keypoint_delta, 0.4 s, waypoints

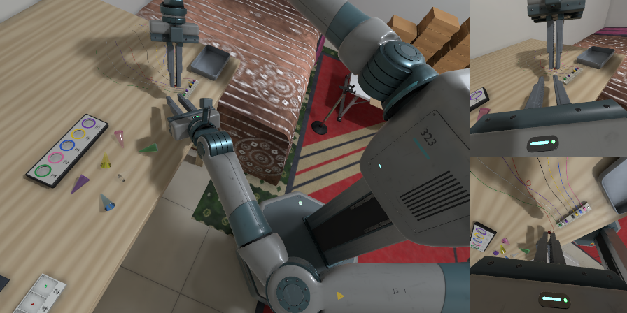R -65 583 606, 8 89 -45, 97 4 26, 7. L -58 597 549, -45 34 82, 88 0 48, 24. Camera 651, 18 84 52, 98 -21 0

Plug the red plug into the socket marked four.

R540517542467479473460479456 L500500500
